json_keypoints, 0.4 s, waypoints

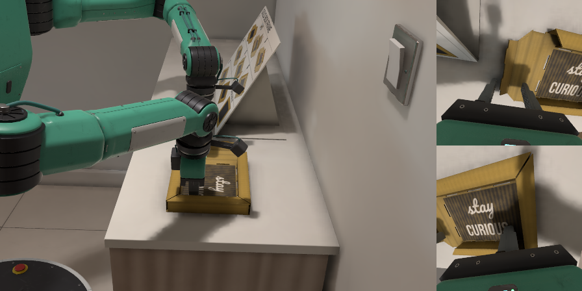R 572 98 815, -7 18 -98, 34 -92 -20, 0. L 499 304 823, 2 -5 -100, 35 -94 6, 55. Base. Camera 906 -692 1389, -30 83 -47, 93 35 3
{"right": {"points": [580.4, 76.1, 932.5, 569.0, 107.4, 816.8, 575.8, 89.0, 812.9]}, "left": {"points": [497.1, 310.7, 942.7, 512.1, 268.8, 825.0, 486.1, 339.3, 820.7]}, "base": [0.0, 0.0, 0.000]}

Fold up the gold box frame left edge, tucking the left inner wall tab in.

{"right": {"points": [579.8, 76.6, 918.6, 567.7, 107.8, 802.9, 574.5, 89.4, 799.0]}, "left": {"points": [498.1, 312.0, 940.1, 513.7, 269.4, 822.8, 487.7, 339.8, 817.9]}, "base": [0.0, 0.1, 0.000]}
